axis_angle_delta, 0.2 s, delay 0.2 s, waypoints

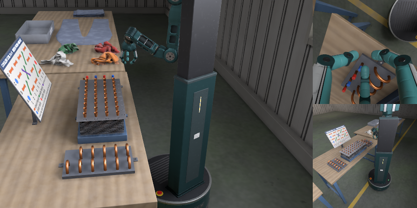R 375 123 146, 20 -6 -98, -86 46 -20, 29, tips 0 -23 152, 20 12 152, -20 11 152. Base. Camera -1284 1243 869, 68 -57 -46, -62 -78 3

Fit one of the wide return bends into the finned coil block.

position: -2.1 8.6 -2.9; rotation: -0.20 -0.09 0.98 14.2; gripper: 3.0; thumb: 0.0 0.0 0.0; index: 0.0 0.0 0.0; middle: -0.1 0.0 0.0
base: 0.0 0.0 0.0
